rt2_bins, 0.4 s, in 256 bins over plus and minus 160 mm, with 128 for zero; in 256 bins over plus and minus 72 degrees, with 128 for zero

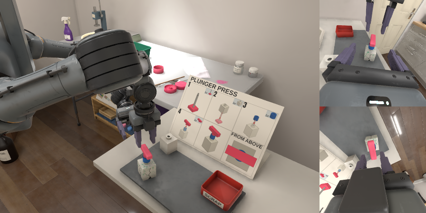R 430 -172 179, 0 0 -100, -100 -8 0, 42. L 424 -78 152, 7 -96 -26, -100 -7 0, 94. Base. Camera 246 -804 741, 30 79 -54, 94 -35 0

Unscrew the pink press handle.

0 128 128 128 128 128 128 141 129 111 76 128 128 128 38 128 128 128
